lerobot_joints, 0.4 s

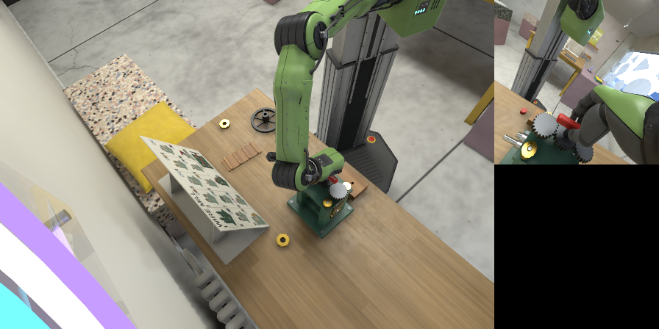R joints -59 128 69 84 33, 408 -415 256, -5 17 -98, -31 93 18, 11, tips 15 31 124, 24 57 125, 6 58 125, -10 43 55. Torso joints 828. Base. Camera 778 -671 1071, -50 6 -86, 32 94 -11
{"j1.pos": -58.8, "j2.pos": 127.9, "j3.pos": 68.6, "j4.pos": 83.9, "j5.pos": 33.0, "grip.pos": 12, "thumb_x.pos": 15.2, "thumb_y.pos": 31.3, "thumb_z.pos": 123.8, "index_x.pos": 24.0, "index_y.pos": 56.8, "index_z.pos": 125.3, "middle_x.pos": 5.9, "middle_y.pos": 58.0, "middle_z.pos": 125.4, "ring_x.pos": -10.1, "ring_y.pos": 42.8, "ring_z.pos": 55.3, "t1.pos": 828.4, "forward.pos": 0.0, "left.pos": 0.0, "turn_left.pos": 0.0}

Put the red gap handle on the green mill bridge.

{"j1.pos": -58.7, "j2.pos": 128.0, "j3.pos": 68.6, "j4.pos": 84.0, "j5.pos": 33.2, "grip.pos": 0, "thumb_x.pos": 17.7, "thumb_y.pos": 49.3, "thumb_z.pos": 117.8, "index_x.pos": 21.7, "index_y.pos": 46.0, "index_z.pos": 121.2, "middle_x.pos": 5.7, "middle_y.pos": 51.5, "middle_z.pos": 122.4, "ring_x.pos": -10.0, "ring_y.pos": 42.8, "ring_z.pos": 55.3, "t1.pos": 825.0, "forward.pos": 0.0, "left.pos": 0.0, "turn_left.pos": 0.0}
